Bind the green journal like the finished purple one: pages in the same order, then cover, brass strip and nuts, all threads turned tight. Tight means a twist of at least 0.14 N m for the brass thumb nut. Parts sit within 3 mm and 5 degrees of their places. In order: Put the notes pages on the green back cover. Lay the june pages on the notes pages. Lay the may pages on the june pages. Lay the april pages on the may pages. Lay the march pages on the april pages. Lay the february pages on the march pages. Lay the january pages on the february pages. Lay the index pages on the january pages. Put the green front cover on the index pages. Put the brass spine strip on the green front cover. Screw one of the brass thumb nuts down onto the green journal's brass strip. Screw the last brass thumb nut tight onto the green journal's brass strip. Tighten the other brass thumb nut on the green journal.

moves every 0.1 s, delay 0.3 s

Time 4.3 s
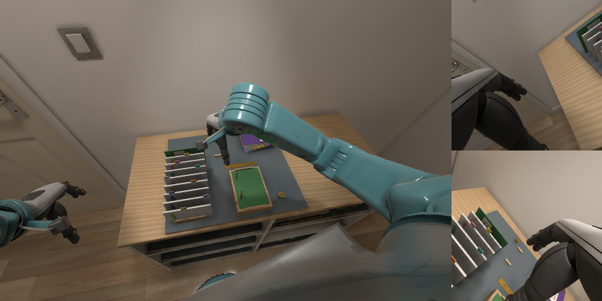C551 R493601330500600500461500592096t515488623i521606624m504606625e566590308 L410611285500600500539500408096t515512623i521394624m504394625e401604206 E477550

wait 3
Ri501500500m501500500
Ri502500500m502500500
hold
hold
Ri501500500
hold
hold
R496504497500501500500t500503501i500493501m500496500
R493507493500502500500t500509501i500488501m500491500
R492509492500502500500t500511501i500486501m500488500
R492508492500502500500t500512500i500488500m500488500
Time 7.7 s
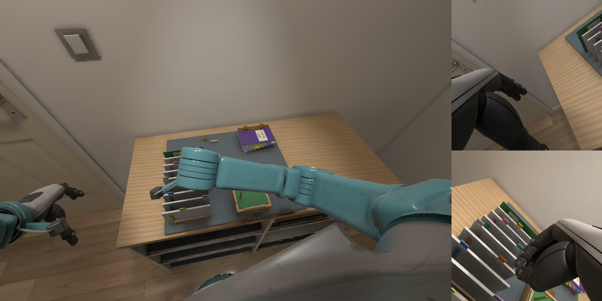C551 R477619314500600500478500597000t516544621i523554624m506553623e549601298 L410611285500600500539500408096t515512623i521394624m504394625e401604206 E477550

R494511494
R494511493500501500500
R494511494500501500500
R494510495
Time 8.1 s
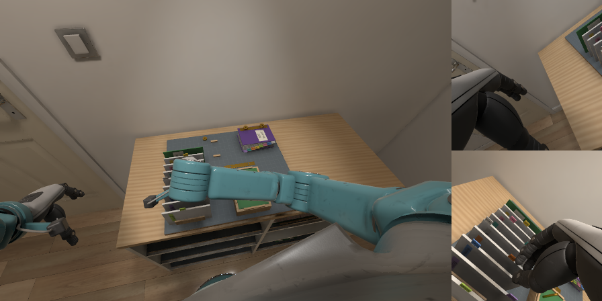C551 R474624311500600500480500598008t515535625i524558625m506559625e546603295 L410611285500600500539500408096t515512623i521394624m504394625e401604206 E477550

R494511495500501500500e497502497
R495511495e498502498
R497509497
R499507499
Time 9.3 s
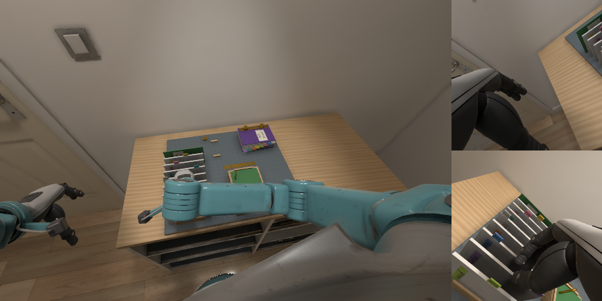C551 R470635307500600500482500598009t515535624i524559625m506559625e546605291 L410611285500600500539500408096t515512623i521394624m504394625e401604206 E477550

hold
hold
hold
Rt500505500i500496500m500495500
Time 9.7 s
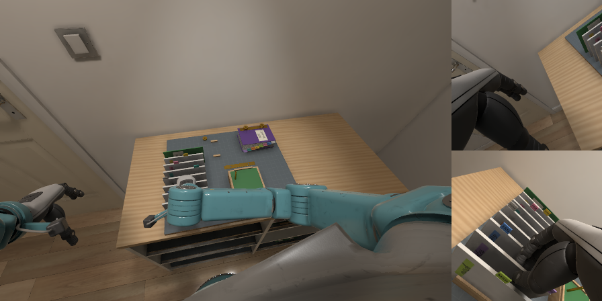C551 R470639307500600500482500598008t515535624i524559625m506558625e547606290 L410611285500600500539500408096t515512623i521394624m504394625e401604206 E477550

hold
Ri500496500m500495500
Rt500499500i500495500m500500499
Rt500504499i499499500m500498499
Rt501511496i499497498m500495497
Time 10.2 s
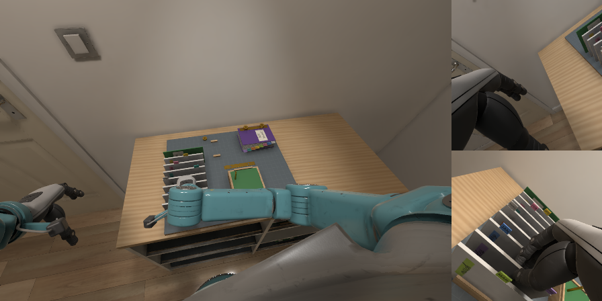C551 R470639307500600500482500598003t515538625i524556625m506555626e547606290 L410611285500600500539500408096t515512623i521394624m504394625e401604206 E477550

Rt502517494i498495497m499492497
Rt502516494i498494497
Rm499492496e500494509
Re500484523
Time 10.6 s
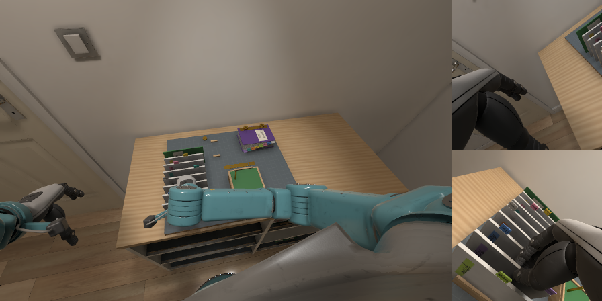C551 R470639307500600500482500598001t515539624i524555625m507555625e547606290 L410611285500600500539500408096t515512623i521394624m504394625e401604206 E477550

Re498477531
Re496474531
Re494472529
R500499500e492470527
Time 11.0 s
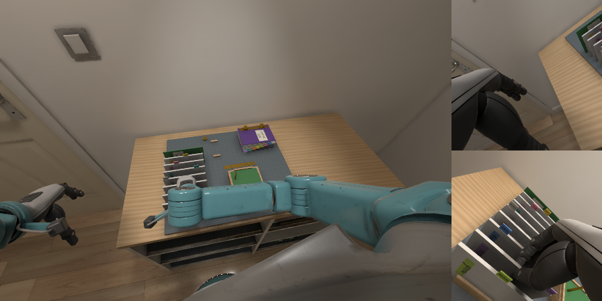C551 R470639307500600500482500598000t515539624i523555625m506554625e547603294 L410611285500600500539500408096t515512623i521394624m504394625e401604206 E477550

Re490468526
Re488467523
Re486466520
Re485466517
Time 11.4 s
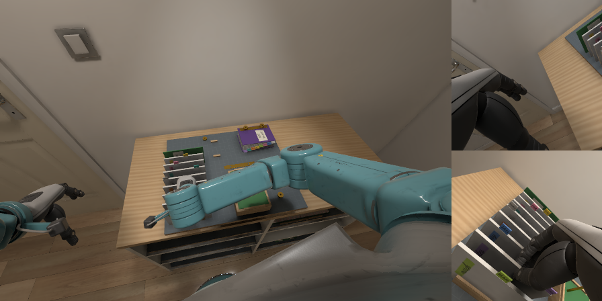C551 R470639307500600500482500598000t515539624i523555625m506554625e544591307 L410611285500600500539500408096t515512623i521394624m504394625e401604206 E477550

R500497501500501500500e489475511
R499492501e495487506
R500481500e499490505
R500468500e501486507
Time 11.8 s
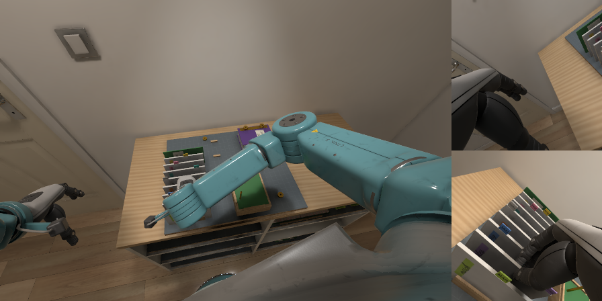C551 R470639307500600500483500598000t515539624i523555625m506554625e538575317 L410611285500600500539500408096t515512623i521394624m504394625e401604206 E477550

R499454501e500479509
R500444501e499473510
R504447506495504499500e503469511
R509457514489511499500e511474510
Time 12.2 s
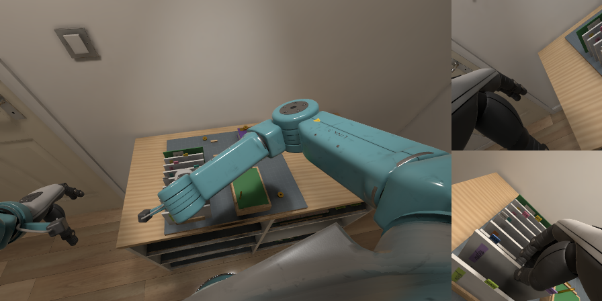C551 R470629307499600500483500599000t515539624i523555625m506554625e538571318 L410611285500600500539500408096t515512623i521394624m504394625e401604206 E477550

R515474521484516499500t501514495
R520491525481519500500
R524501526480520501500
R527504526480521502500
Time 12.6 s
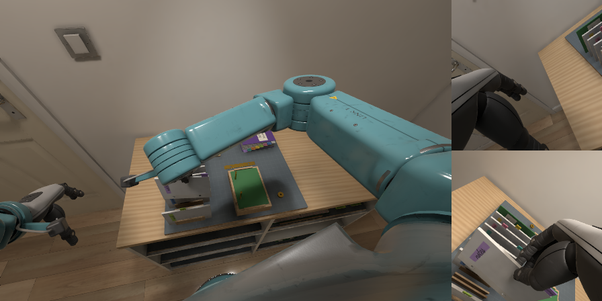C551 R474607312499599486496514599000t515539624i523555625m506554625e542558323 L410611285500600500539500408096t515512623i521394624m504394625e401604206 E477550

R530506524480521504500
R533507522481520506500
R535509519481520507500e547506492
R536511517482520508500e546505489
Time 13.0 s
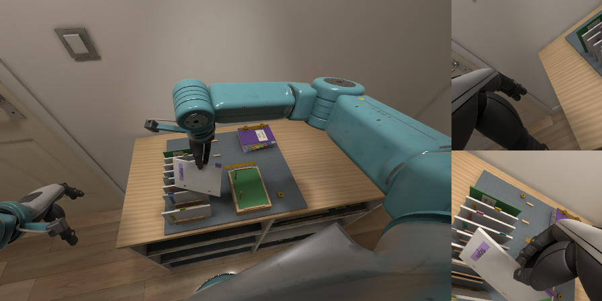C551 R485608322487590459525543587000t515539624i523555625m506554625e558562323 L410610285500600500539500408096t515512623i521394624m504394625e401604206 E477550

R537513514483520510500e548506485
R538515511483520511500
R539517508484521513500
R539519504485521514500
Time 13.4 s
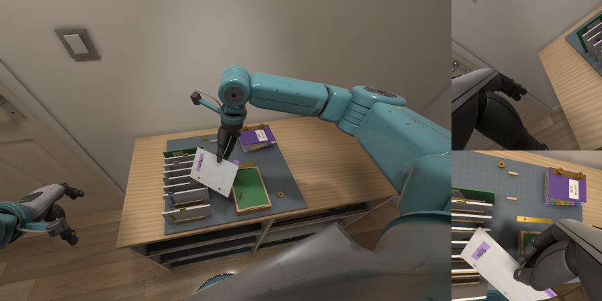C551 R497612328466576445539565565000t515539624i523555625m506554625e572564321 L410611285500600500539500408096t515512623i521394624m504394625e401604206 E477550

R538520500486520515500t500514495
R536521498488520516500
R535523496489520517500
R533524493490520517500
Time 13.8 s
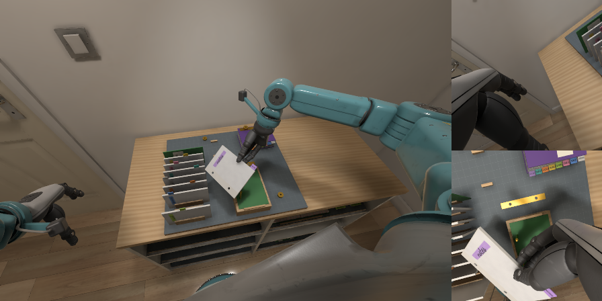C551 R513618331435552445539585535000t515539624i523555625m506554625e593566310 L410611285500600500539500408096t515512623i521394624m504394625e401604206 E477550

R530523491492520518500
R526523490493519518500
R521520491495516515500
R515515493497513511500
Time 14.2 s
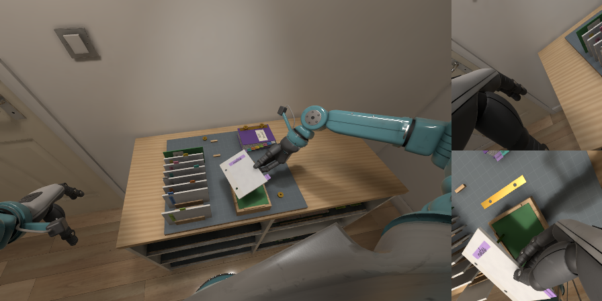C551 R528628329409521465519598508000t515539624i523555625m506554625e612563294 L410611285500600500539500408096t515512623i521394624m504394625e401604206 E477550

R508510496498508506500
R502506498
R499503499
R500502500
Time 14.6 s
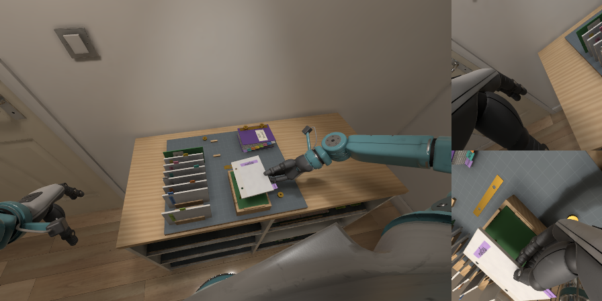C551 R534634326402504482504600501000t515539624i523555625m506554625e616563288 L410611285500600500539500408096t515512623i521394624m504394625e401604206 E477550

R500501500
hold
hold
hold
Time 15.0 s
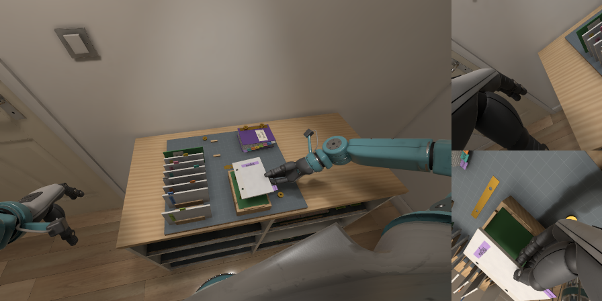C551 R534635326402503483503600501000t515539624i523555625m506554625e616564288 L410611285500600500539500408096t515512623i521394624m504394625e401604206 E477550

R499503499504500502500
R498505499508500503500
R499507500506500502500
R499507500
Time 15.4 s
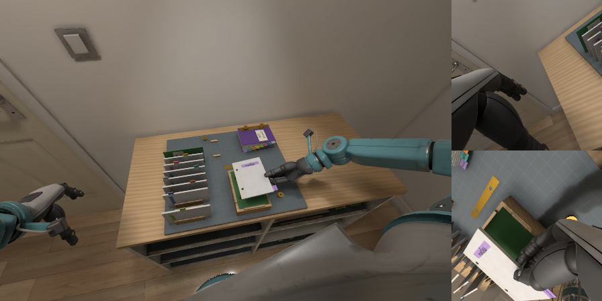C551 R534636326402503483502600503000t515539624i523555625m506554625e616564288 L410611285500600500539500408096t515512623i521394624m504394625e401604206 E477550

R500507500
R500508500
R500510500500500498500t499514495i500494498
R500513499501500496500
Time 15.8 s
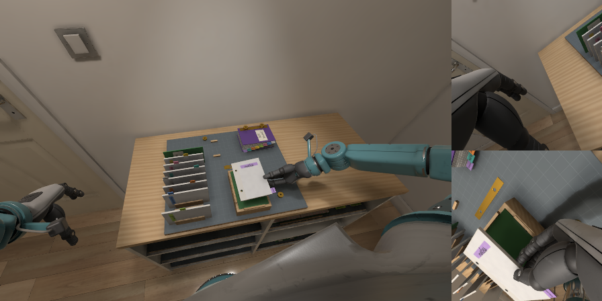C551 R534639326402502483501600508000t515539624i523555625m506554625e616567287 L410611285500600500539500408096t515512623i521394624m504394625e401604206 E477550

R500514500501500494500
R499513500501500494500
R499508500
R500503500501500499500
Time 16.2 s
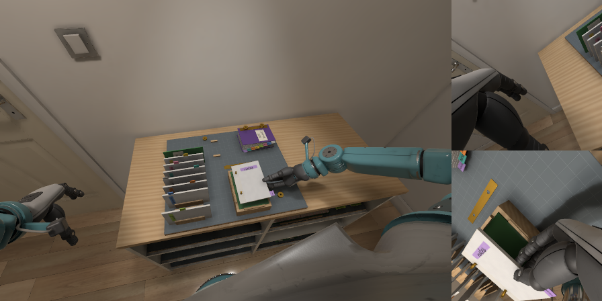C551 R534644326402507483506599509000t515539624i524555625m506554625e614569287 L410611285500600500539500408096t515512623i521394624m504394625e401604206 E477550

hold
hold
Rt500511496i499496499m500495498
Rt500504499i500499500m500498499
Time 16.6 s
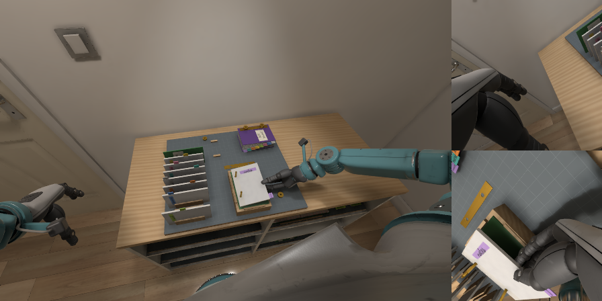C551 R534646326402511483509599510000t515539624i524555625m506554625e614570288 L410611285500600500539500408096t515512623i521394624m504394625e401604206 E477550

Rt500499500i500501500m500501500
Rt500499500i500501500
Rt500498500i500502500m500502500
Rm500502500
hold
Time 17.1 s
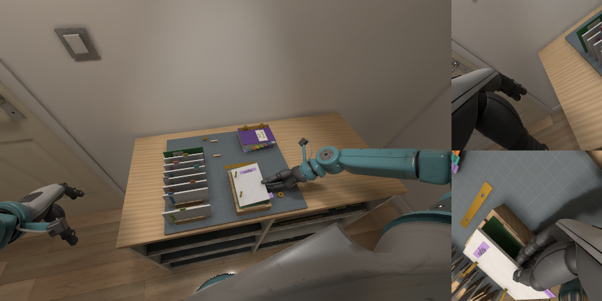C551 R534646326402510483509599510004t515537625i524556625m506555625e614570288 L410611285500600500539500408096t515512623i521394624m504394625e401604206 E477550

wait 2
R500499500
Rm500502500
Rm500501500
R501500500i500500499
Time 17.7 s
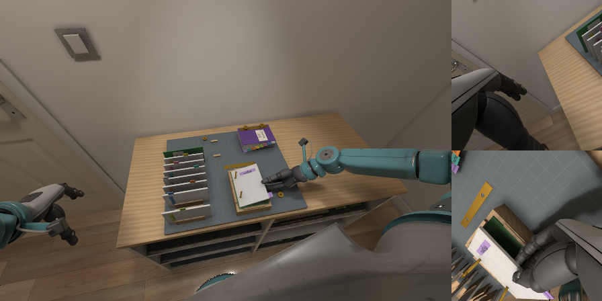C551 R534646326402510483509599510006t515536625i525558626m506556625e614570288 L410611285500600500539500408096t515512623i521394624m504394625e401604206 E477550

R503502501
R505503501
R507504501
R509504501
R512502502
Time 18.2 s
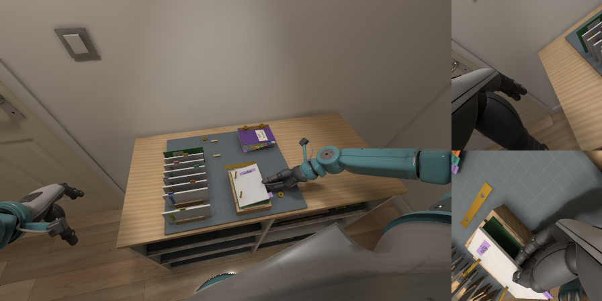C551 R534646326402511483509599510007t515536624i525558625m506557625e614569288 L410611285500600500539500408096t515512623i521394624m504394625e401604206 E477550

R514497503t500499500
R509486502497500499500m500501500
R501474501495499498500i499500501
R487465502496493493500
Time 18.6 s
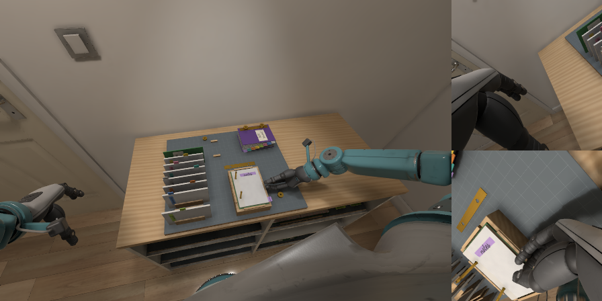C551 R539647327402510483509599510007t515536624i525558625m506558625e615569287 L410611285500600500539500408096t515512623i521394624m504394625e401604206 E477550

R474462505499486487500
R465468507503481482500
R460476508507479481500e473510530
R457481508510478481500e464513535
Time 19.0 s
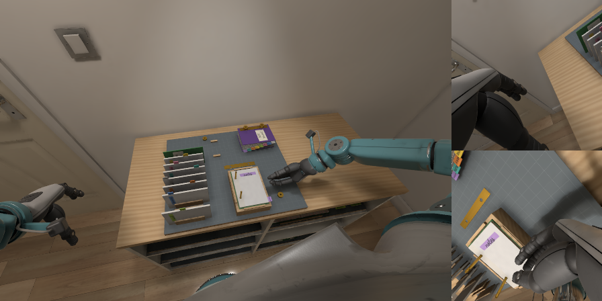C551 R537636328405517475516599506008t515535624i524558626m506558625e615562290 L410611285500600500539500408096t515512623i521394624m504394625e401604206 E477550

R457483508511477481500
R456485507513477482500
R456487506515477483500
R456490505516476485500
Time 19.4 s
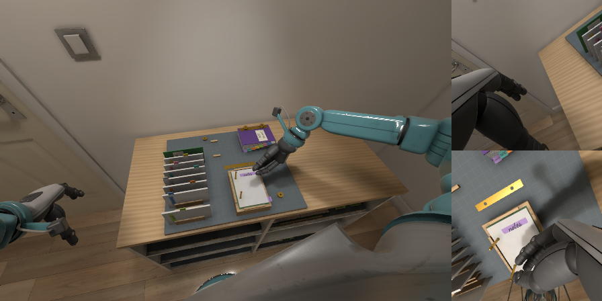C551 R520627330425545452538589525008t515535624i524558626m506558625e601567304 L410611285500600500539500408096t515512623i521394624m504394625e401604206 E477550

R457493504517476487500
R457495503518477488500
R457497503519477490500
R457500502520477492500e451493510
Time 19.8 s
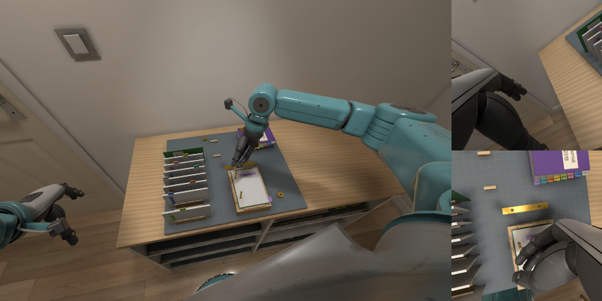C551 R505623332454569444544572554008t515535624i524558626m506558625e583569315 L410611285500600500539500408096t515512623i521394624m504394625e401604206 E477550

R457503502521477493500
R458505502522477495500
R459507501521477498500
R461509501521478500500
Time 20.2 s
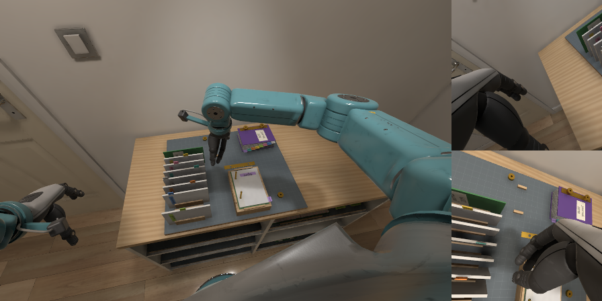C551 R486623334488590459526543586008t515535624i524558626m506558625e555567322 L410611285500600500539500408096t515512623i521394624m504394625e401604206 E477550

R465512500519480501500
R473514500515485501500
R483515500510490501500e489504497
R492512500505495501500
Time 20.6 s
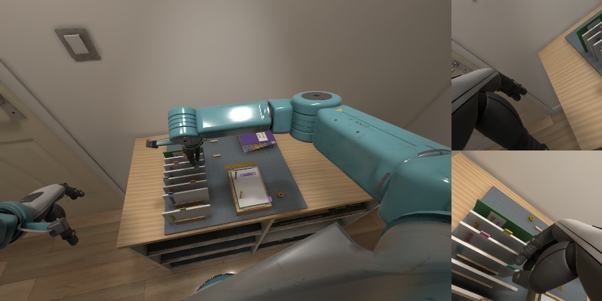C551 R471626336500599484499516599008t515535624i524558626m506558625e544567321 L410611285500600500539500408096t515512623i521394624m504394625e401604206 E477550

R498507501501498501500
R500504500
hold
hold
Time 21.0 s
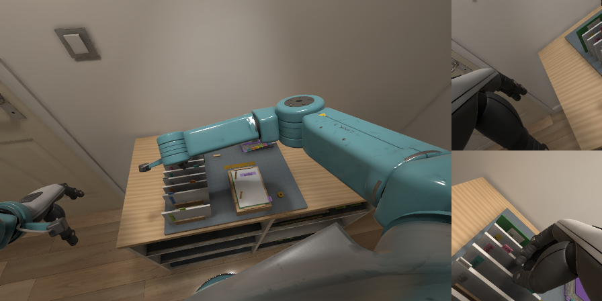C551 R462631336501600500482500598008t515535624i524558626m506558625e538569319 L410611285500600500539500408096t515512623i521394624m504394625e401604206 E477550

hold
R500508500
R500516499
R500517499
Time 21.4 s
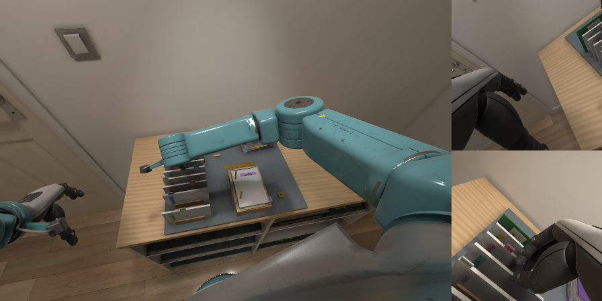C551 R462632336500600500482500598008t515535624i524558626m506558625e539569319 L410610285500600500539500408096t515512623i521394624m504394625e401604206 E477550

R500512500
R500506500501500501500
hold
R500502499m500501501
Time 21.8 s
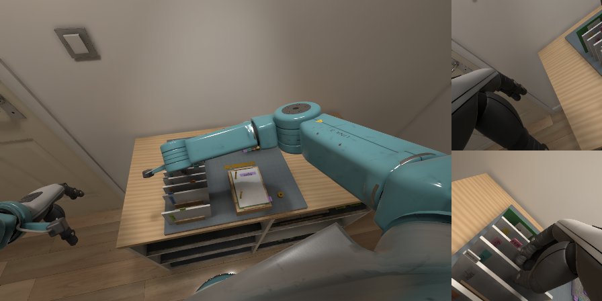C551 R462638336500600500482501598008t515535624i524558626m506558625e538572318 L410611285500600500539500408096t515512623i521394624m504394625e401604206 E477550

hold
Rt500503500i500497500m500499501
Rt500505500i500495500m500496500
Rt500505500i500494500m500495500
Ri500494500m500495500
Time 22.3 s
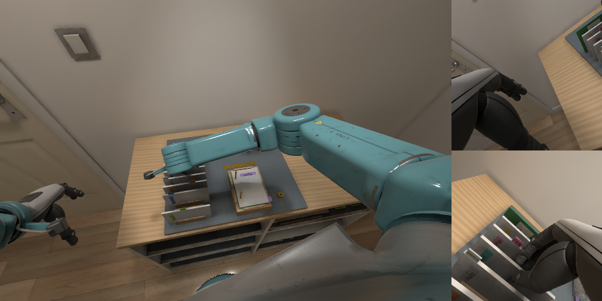C551 R462638337499600501482499598007t515536624i524558626m506558625e538573318 L410611285500600500539500408096t515512623i521394624m504394625e401604206 E477550

Rt501504499i500497499m500499500
Rt501511496i499495497m500498498
Rt502517494i498493496m500495497
Rt502517493m499494496
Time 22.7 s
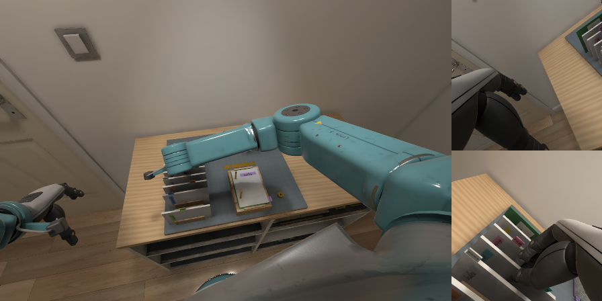C551 R462639336499600501482499598002t515537625i524554627m506554626e538573318 L410611285500600500539500408096t515512623i521394624m504394625e401604206 E477550

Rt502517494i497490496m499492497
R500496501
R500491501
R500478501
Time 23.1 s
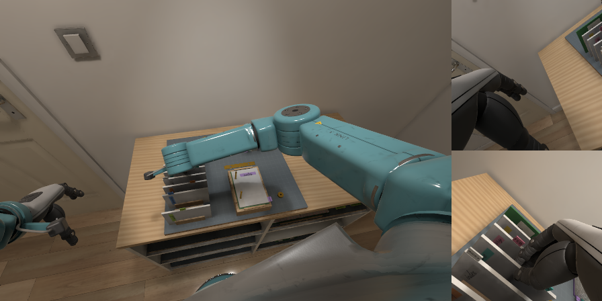C551 R462639336500600500482500598000t515540624i524555626m506555625e538573318 L410610285500600500539500408096t515512623i521394624m504394625e401604206 E477550

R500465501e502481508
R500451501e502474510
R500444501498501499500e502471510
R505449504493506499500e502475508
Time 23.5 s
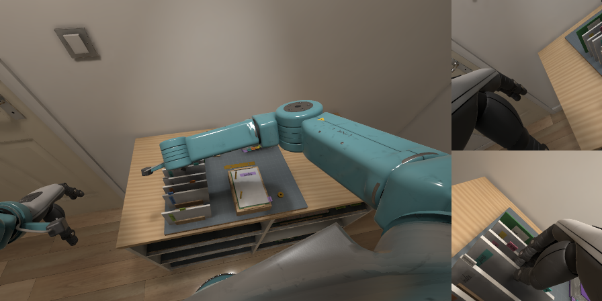C551 R462632337499600501482499598000t515539625i524554626m506554625e539571319 L410610285500600500539500408096t515512623i521394624m504394625e401604206 E477550

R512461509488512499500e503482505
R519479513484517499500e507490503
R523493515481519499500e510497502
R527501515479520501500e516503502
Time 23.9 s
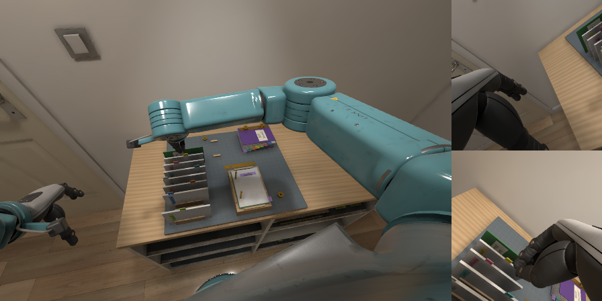C551 R464611338500600494488506599000t515544623i523551625m506551624e540560323 L410611285500600500539500408096t515512623i521394624m504394625e401604206 E477550

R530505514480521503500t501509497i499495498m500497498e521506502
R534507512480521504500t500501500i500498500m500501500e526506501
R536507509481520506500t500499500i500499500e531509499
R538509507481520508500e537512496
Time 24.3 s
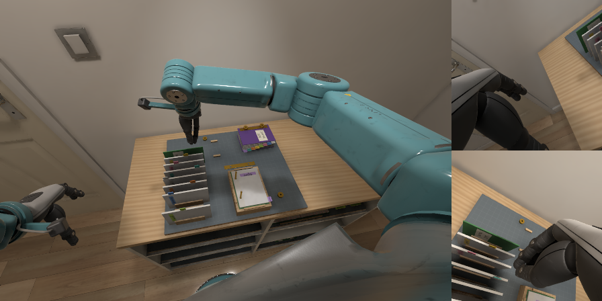C551 R474608343493594467516534593000t515544623i523551625m506551624e545558324 L410611285500600500539500408096t515512623i521394624m504394625e401604206 E477550

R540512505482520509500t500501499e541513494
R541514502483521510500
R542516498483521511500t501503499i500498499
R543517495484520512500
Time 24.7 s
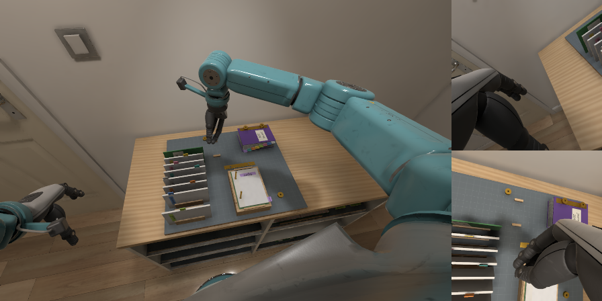C551 R489611346471579447536561571000t515542624i524551625m506552624e558562323 L410611285500600500539500408096t515512623i521394624m504394625e401604206 E477550

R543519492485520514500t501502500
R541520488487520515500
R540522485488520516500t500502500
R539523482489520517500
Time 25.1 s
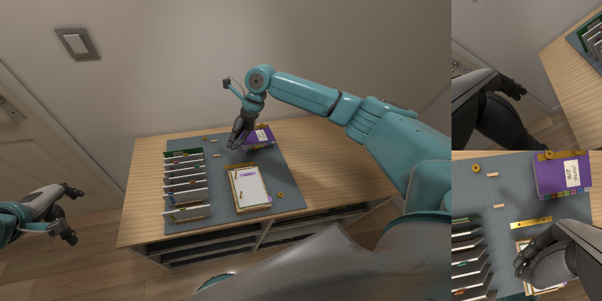C551 R508618344438555444540584537000t515543623i524551625m506552624e584569314 L410611285500600500539500408096t515512623i521394624m504394625e401604206 E477550

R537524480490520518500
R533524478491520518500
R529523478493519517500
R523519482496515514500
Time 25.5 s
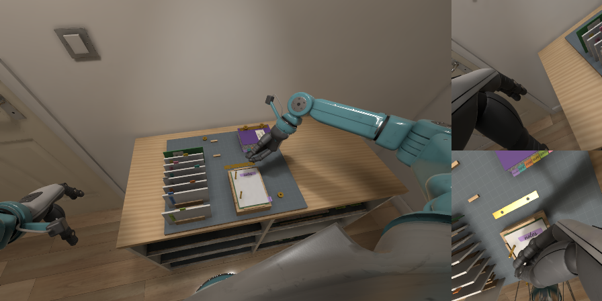C551 R522625338415531457527595515000t515543624i524551625m506552624e601571302 L410611285500600500539500408096t515512623i521394624m504394625e401604206 E477550

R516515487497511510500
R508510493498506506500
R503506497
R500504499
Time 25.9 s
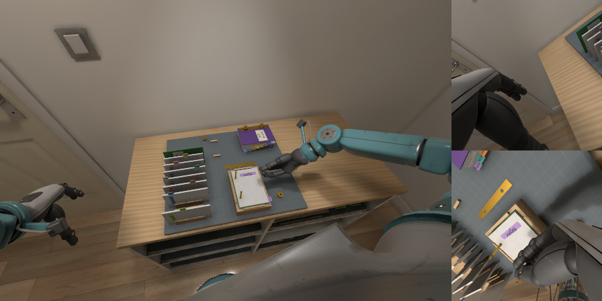C551 R533634330402505480505600501000t515543624i524551625m506552624e615568288 L410611285500600500539500408096t515512623i521394624m504394625e401604206 E477550

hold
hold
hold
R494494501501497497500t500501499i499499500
